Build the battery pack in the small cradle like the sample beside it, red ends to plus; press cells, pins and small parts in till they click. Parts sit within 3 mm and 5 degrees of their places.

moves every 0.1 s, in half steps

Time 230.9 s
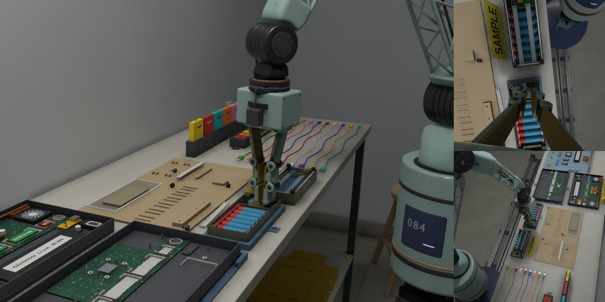C516 R523609535500600501577501436010e582426562

hold
hold
hold
hold
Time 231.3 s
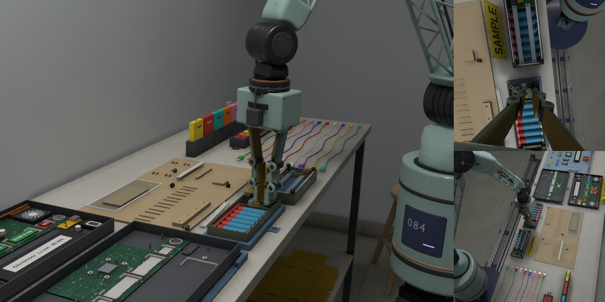C516 R523609535500600501577501437016e582426562

R497482503
R493466513
R474470542499496501500
R452490570500492500500
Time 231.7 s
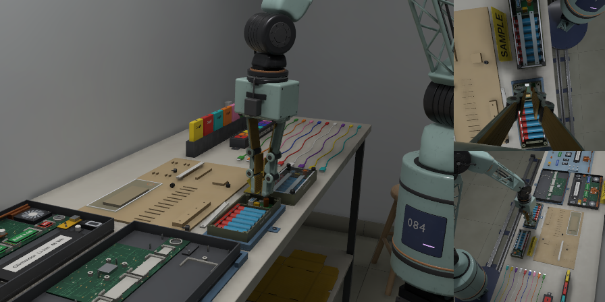C516 R520604539499600501578501438017e584424566

R440502587499490499500
R439504589500490500500
R439506592503490500500
R439506592504490501500
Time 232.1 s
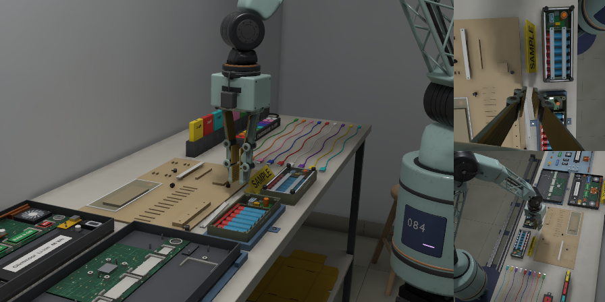C516 R507604558501600499583499444017e576427577

R437508596503490503500
R437506593503490503500
R437508593504490501500
R440506590504490501500
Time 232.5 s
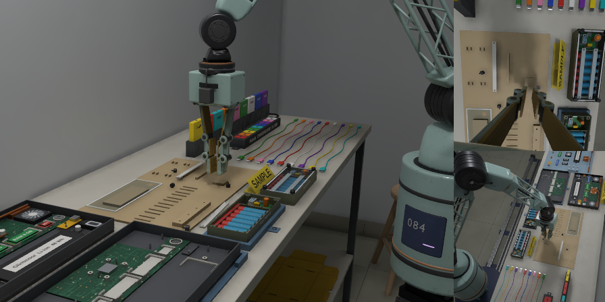C516 R493606578501600499587498451017e567431588

R442506586503490503500
R446506579503492503500
R456504566503494503500
R467504549503494503500
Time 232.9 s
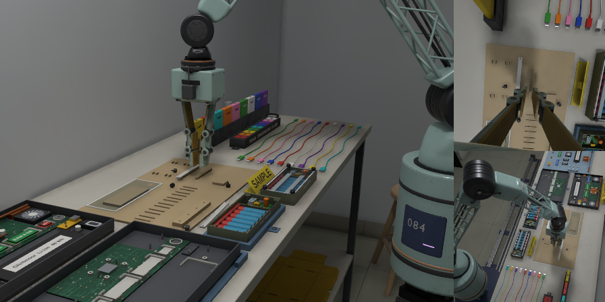C516 R482607596502600498590498456017e560435598

R476502535504496504500
R481504527
R487508518504498501500
R491510511
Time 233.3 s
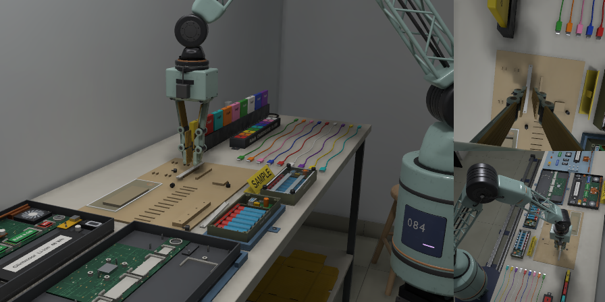C516 R478608602501600500591499458017e558437601

R496510504501498501500
R499508504
R499506501
R500506500
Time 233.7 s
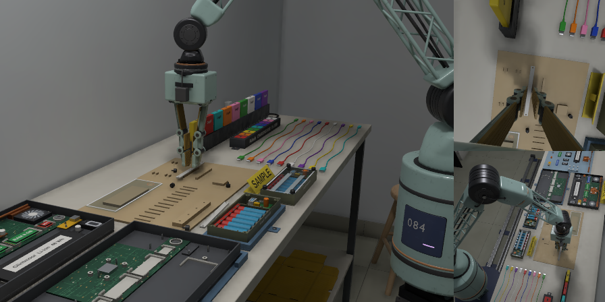C516 R477610603500600500591500459017e557438601

hold
R500502500
hold
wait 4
R499506499
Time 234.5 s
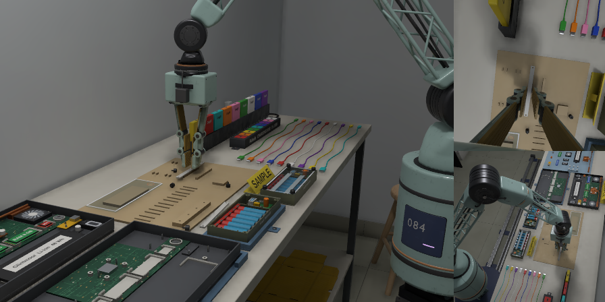C516 R477610603500600500591500459017e556438601

R499512499
R499514499
R500512500
hold
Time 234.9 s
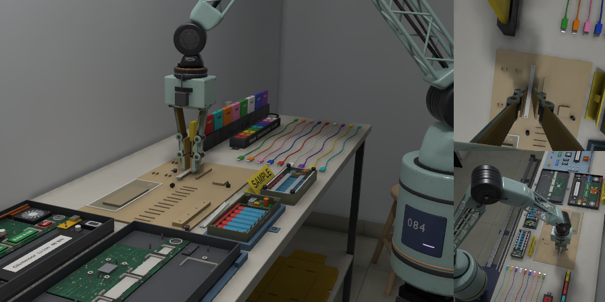C516 R477613602500600500591500459017e555440601

hold
R500500500500500500483
hold
hold
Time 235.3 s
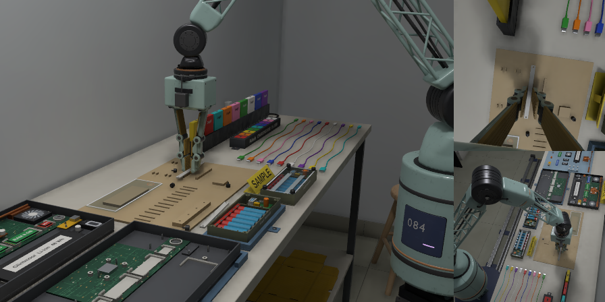C516 R477613603500600500591500459011e554440601

hold
hold
hold
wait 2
R503484492
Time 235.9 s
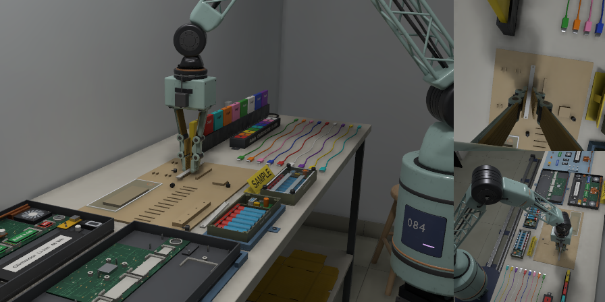C516 R477613602500600500591500459010e554440601

R509472477
R519476448
R526490418
R532494401
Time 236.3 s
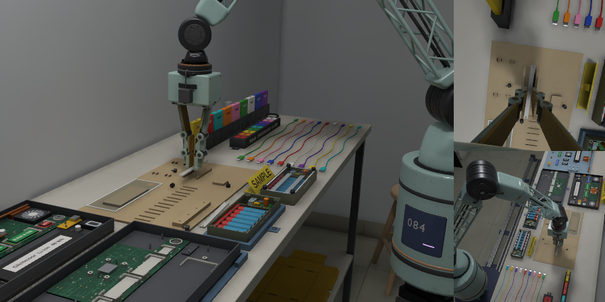C516 R481609592500600501591501459010e559436594

R533494397
R533494397
R535494398
R533494400
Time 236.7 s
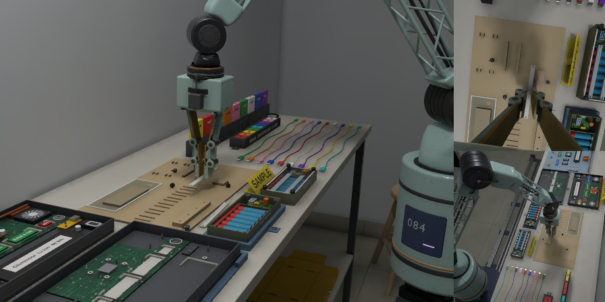C516 R488607569499600502591501459010e564433581

R533494400
R533494400
R532494398
R532494398
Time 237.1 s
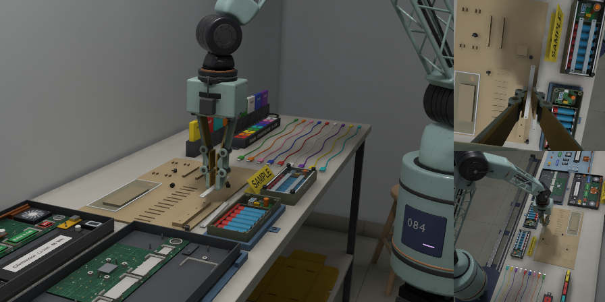C516 R495606547499600502591501459010e569432569

R533494400
R532494407
R527496417
R522496434
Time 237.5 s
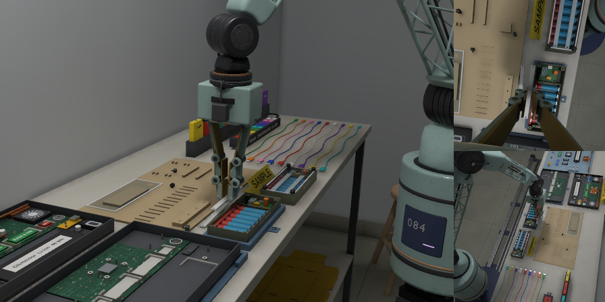C516 R502605526499600502591501459010e573432559

R514498449
R510498465
R507500473
R506504483
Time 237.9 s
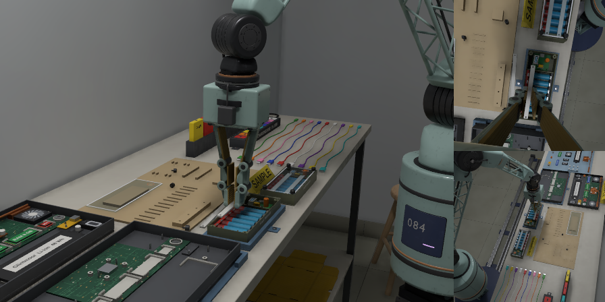C516 R505604517500600501591500459010e575433554

R503510489
R501510493
R500508497
R500506500
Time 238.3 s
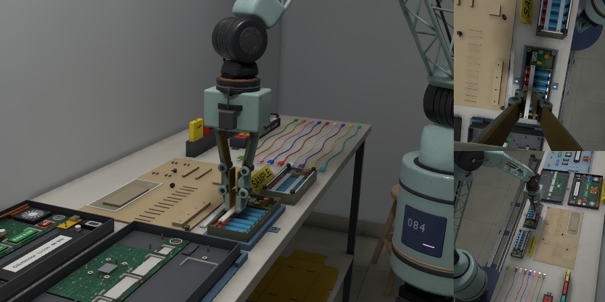C516 R505606516500600500591500459010e574434553

R500506500
hold
R500502500
hold
hold
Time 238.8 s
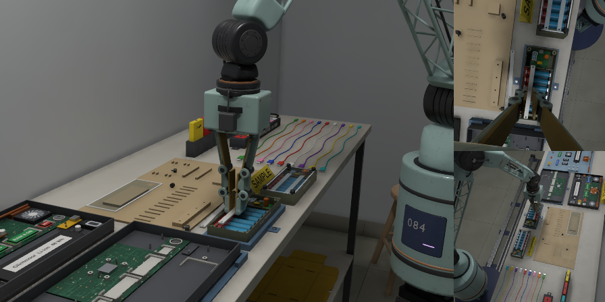C516 R505607516500600500591500459010e574434553

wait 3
R501504499
R501510499
R500512500
R500510500500502500510
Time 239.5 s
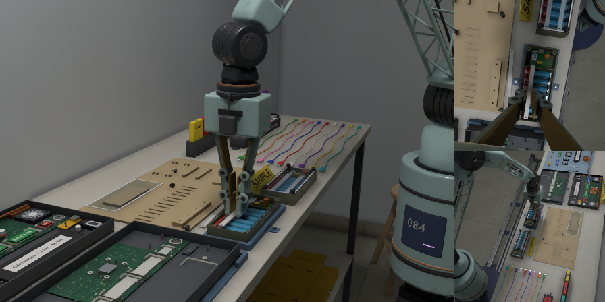C516 R505609515500600500591500459010e573435552

R500506500500502500506
hold
hold
hold
hold
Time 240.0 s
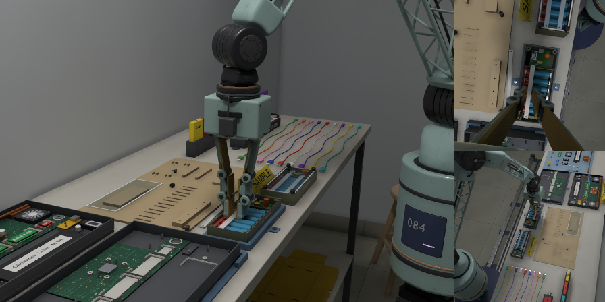C516 R505610516500600500591500458017e572435552

R500482500
R499464501499496499500
R496464507499476493500
R490480513497454486540
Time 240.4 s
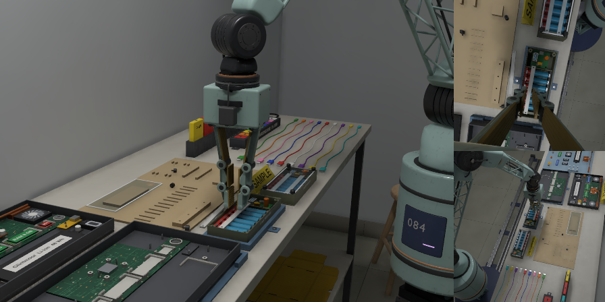C516 R505604516502600500594498466017e574433554

R487494518494444483540
R489502520492442483540
R487506518489442483540
R487506518487442484540
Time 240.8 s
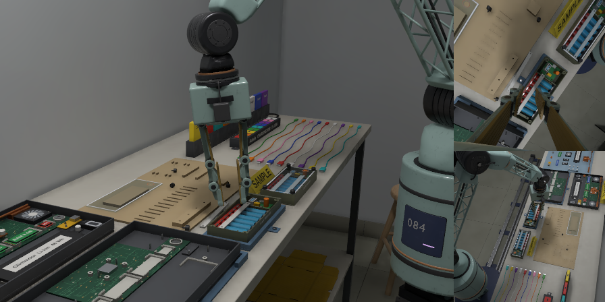C516 R502603520515599497598485509043e567437557

R489506520485440484540
R489506520480440486540
R487508521477442486540
R489506520473442487540
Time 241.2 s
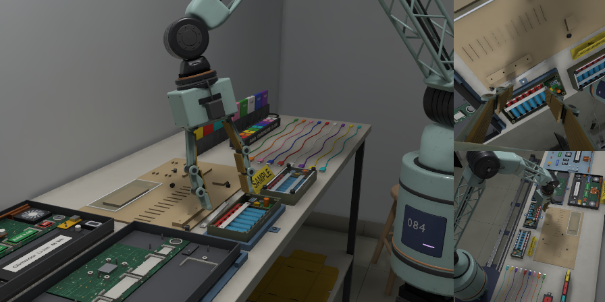C516 R500604524528596493582480554100e557443561

R489506520472444489540
R489508520468444490540
R489510520466444491533
R490518515470456493500
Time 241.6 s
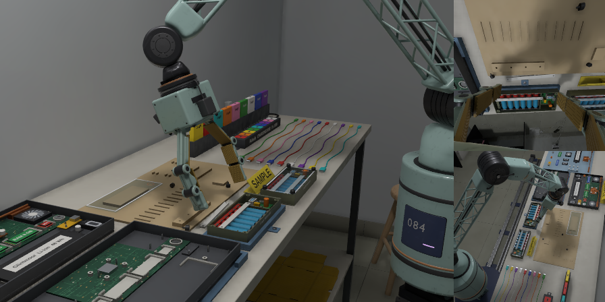C516 R497606529540591486548492587158e548450566

R494530511482472496500
R497534506492486497500
R501528501
R500520500
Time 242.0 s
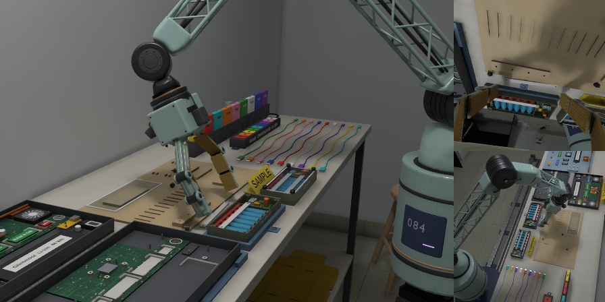C516 R496612530545588483535500594162e541456567

R500516500
R500512500
R501508501
R500506500
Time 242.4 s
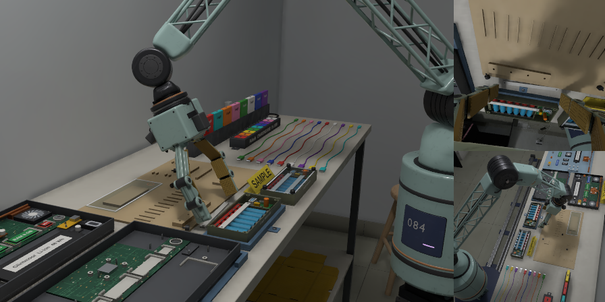C516 R496615530544588484536499593162e540458566

R500506500
R500504500
R500502500
R500502500
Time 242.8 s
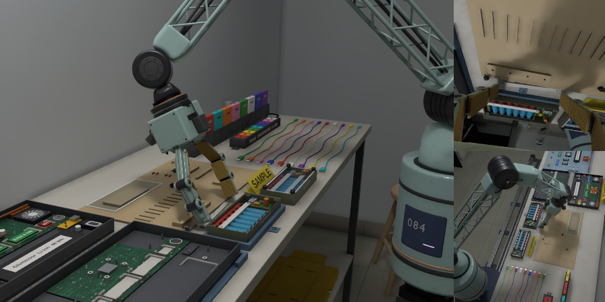C516 R496616530544588484536499593162e540458566

hold
hold
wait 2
R499508501
R500514503
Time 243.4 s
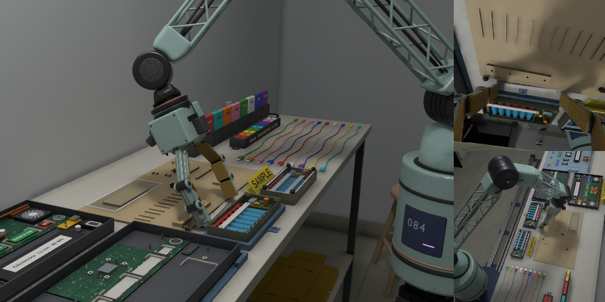C516 R496617530544588484536499593162e539458566

R501512501
hold
hold
R500500500499500501482
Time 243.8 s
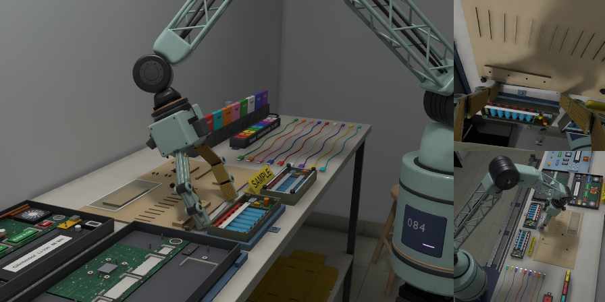C516 R497618530544588483536500593162e539459566

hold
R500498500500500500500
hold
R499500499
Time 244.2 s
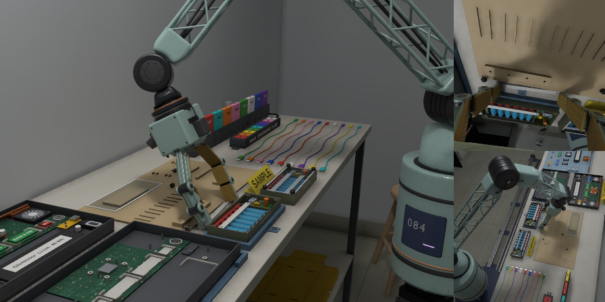C516 R497618530544588483536500593153e539459566

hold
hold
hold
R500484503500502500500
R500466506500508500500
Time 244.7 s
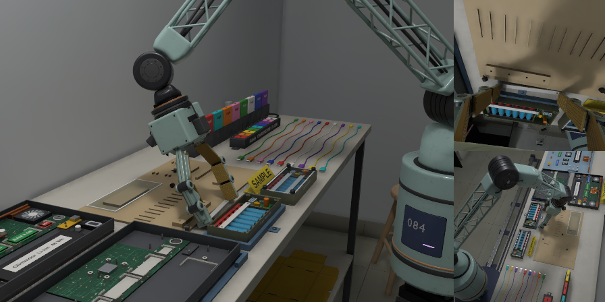C516 R496616531544588483537500593152e540458567

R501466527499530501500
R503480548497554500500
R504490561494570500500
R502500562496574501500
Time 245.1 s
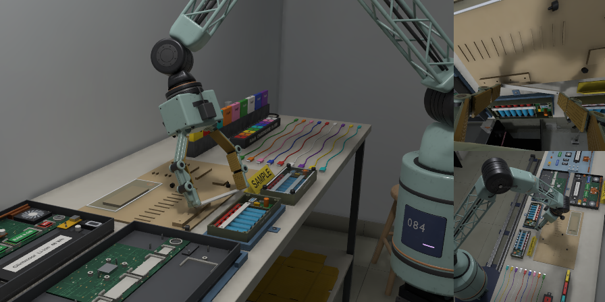C516 R497612541532588464573502569154e545449580

R504504564500572500500
R504504561501570499500
R504506550504560499500
R504512538506548497500
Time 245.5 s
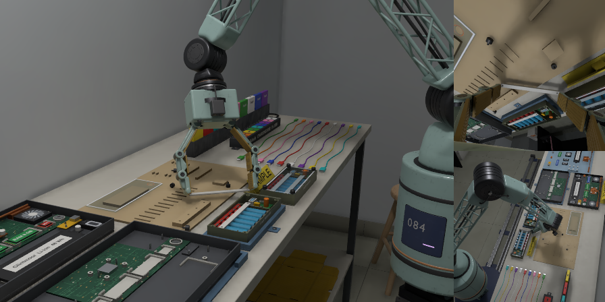C516 R498613553511587453597501525152e553441594

R501518521506528497500
R500518508504510499510
R500512500503502500508
R500504500
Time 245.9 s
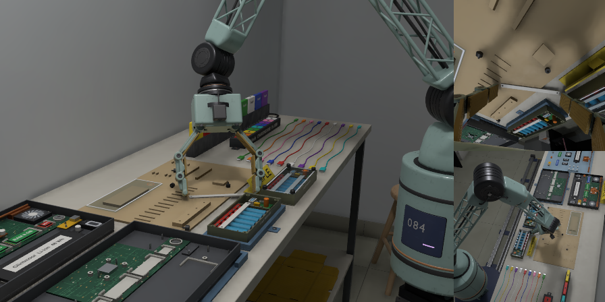C516 R498616555507588453599500515163e553441596

hold
hold
R500500500
hold
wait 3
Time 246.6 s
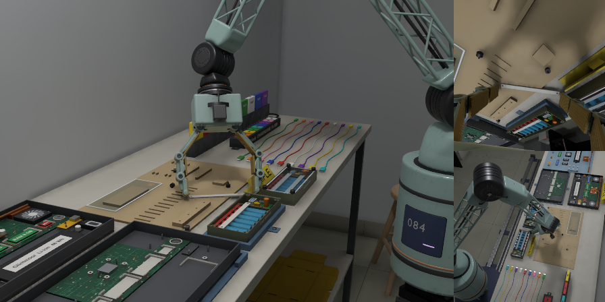C516 R498616555507588454599500516161e553441596

R500480500
R500460500501494501500
R499454501507470510500
R499466501513444516460
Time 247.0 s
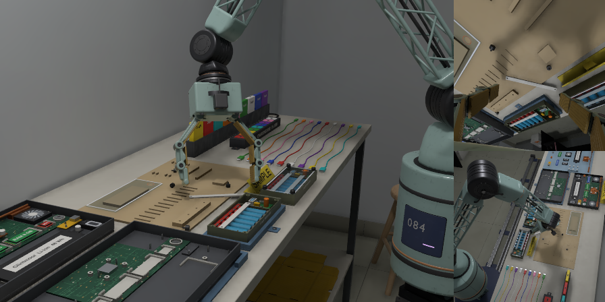C516 R498609555509590458595505531161e558437595

R500482500517430520460
R497498503517428523460
R499508504518426521460
R499508504518424521460
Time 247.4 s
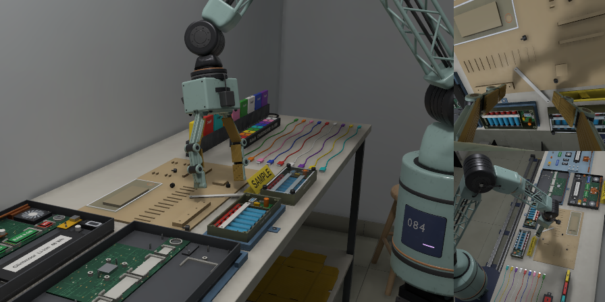C516 R497608556512596476562511577122e561435587

R500508503518426521460
R503506503517428520460
R501506501515436518460
R500506503514446514460
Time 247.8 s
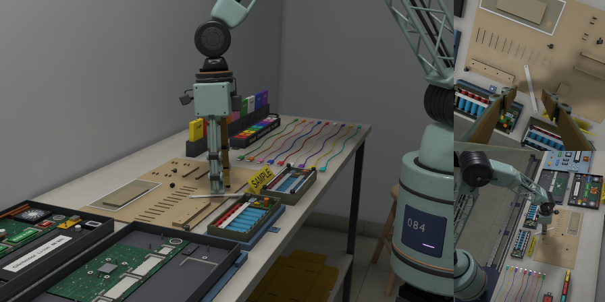C516 R497609557507599492513507599064e564434580

R500504503511458511460
R500502503508468509461
R503502500506478506500
R500504500504484504500
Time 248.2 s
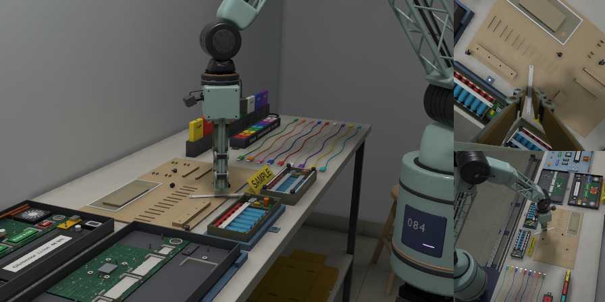C516 R498610557502600499490502600018e567433576

R499504501503488503500
R500506500503492503500
R500506500501496501500
R500504500500498500500
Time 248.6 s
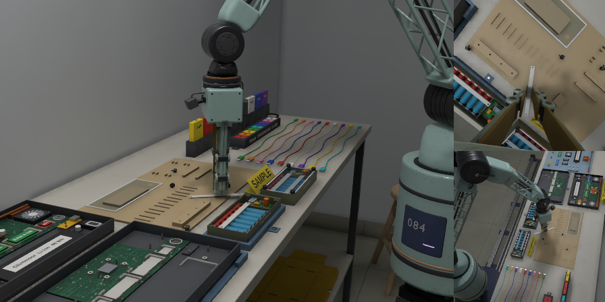C516 R497611557500600500485500599018e567433575

R500504500
R501504499
hold
hold
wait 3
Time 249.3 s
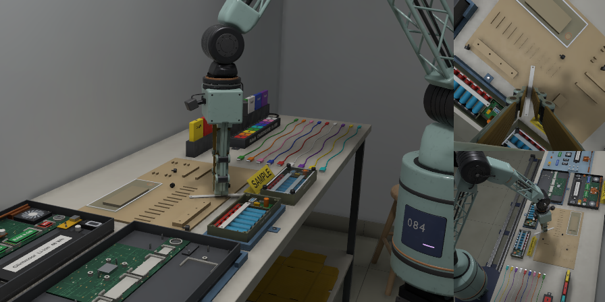C516 R497612557500600500484500599018e566433575

R500506500
R500512500
R500514500
R500512500
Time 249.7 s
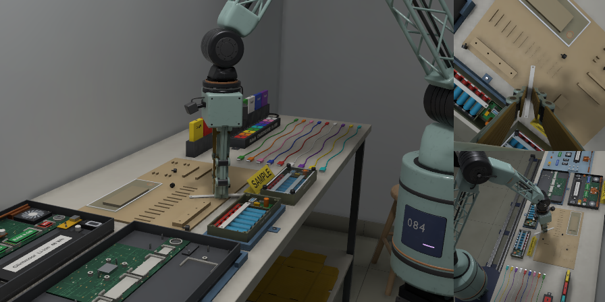C516 R497614557501600500484500599018e565434575

hold
hold
R500502500500500500491
R500502500500500500491
R500502500500500500491
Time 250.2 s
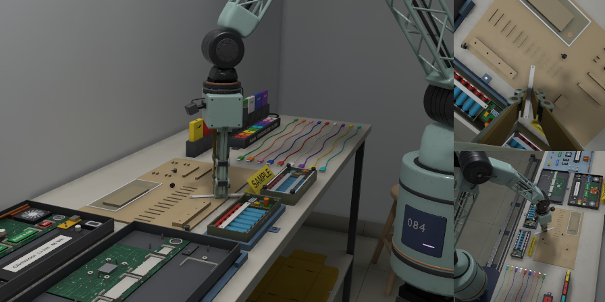C516 R497615557500600500484500599011e564434575

R500502500500500500494
R500500500500500500494
R500500500500500500494
hold
hold
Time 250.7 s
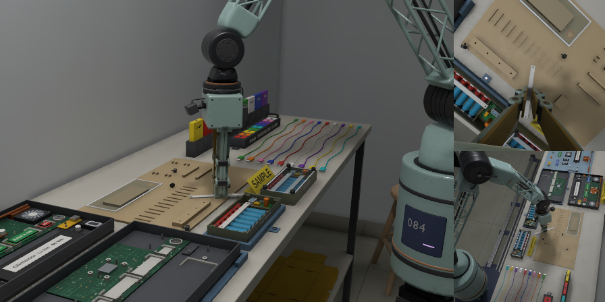C516 R497615557500600500484500599010e564434575

R500482500
R503464494500496500500
R511456469500480500500
R520462438500462500500
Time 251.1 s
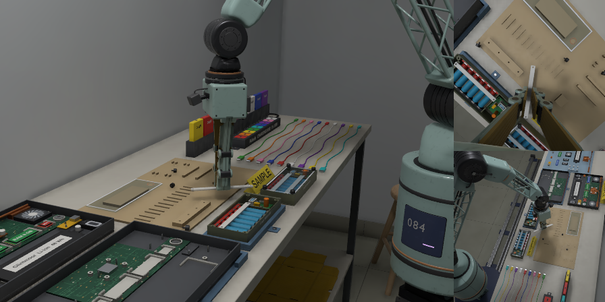C516 R499607553500600500474500597010e569431574

R529474415501448499500
R533490405501442499500
R535498401499440499500
R533494403496440499500
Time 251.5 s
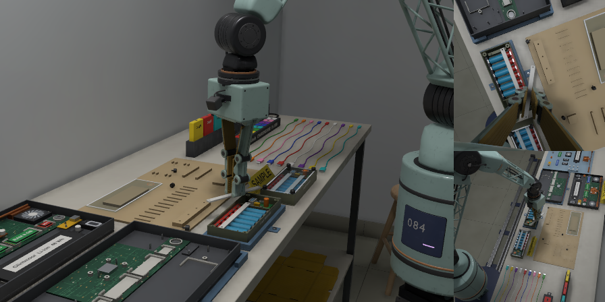C516 R507604532499600502435498576010e576430563

R530494414496446499500
R526496427497454497500
R520498441497464497500
R516500456494474497500
